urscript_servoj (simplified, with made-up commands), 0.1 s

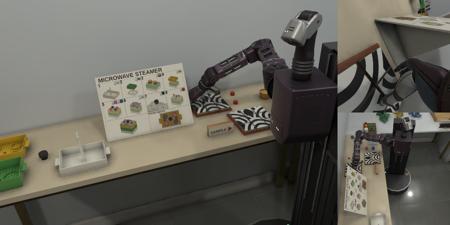R joints 80 104 -103 109 56 -40 2, 340 -527 26, -8 -46 -88, 97 18 -18, 49, tips 13 -2 105, 13 82 105, 6 36 58, -9 35 50, -18 34 46. Torso joints 617. Base. Camera 502 951 853, -1 -86 -50, -100 6 -8
servoj([1.3969, 1.8138, -1.8041, 1.9013, 0.9697, -0.7007, 0.0366])
rq_move(100)
set_thumb([0.013, -0.002, 0.105])
set_index([0.013, 0.082, 0.105])
set_middle([0.006, 0.036, 0.058])
set_ring([-0.009, 0.035, 0.050])
set_little([-0.018, 0.034, 0.046])
set_torso([0.617])
set_base([0.000, 0.000, 0.0000])

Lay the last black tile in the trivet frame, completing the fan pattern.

servoj([1.3976, 1.8209, -1.7926, 1.9072, 0.9804, -0.7102, 0.0252])
rq_move(102)
set_index([0.013, 0.081, 0.105])
set_middle([0.006, 0.036, 0.062])
set_ring([-0.009, 0.034, 0.052])
set_little([-0.018, 0.033, 0.049])
set_base([0.000, 0.000, -0.0001])
